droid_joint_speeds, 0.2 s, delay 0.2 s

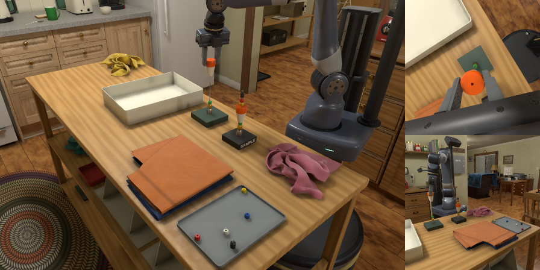R joints 49 21 75 -12 81 -107, 321 -365 245, -11 -18 -98, -86 50 1, 38. Torso joints 439. Base. Camera 1227 318 621, -67 -53 -52, -62 78 0

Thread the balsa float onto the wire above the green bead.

[0.00, 0.01, 0.05, 0.00, -0.07, 0.01, 0.71, 0.000, 0.000, 0.000, 0.00]
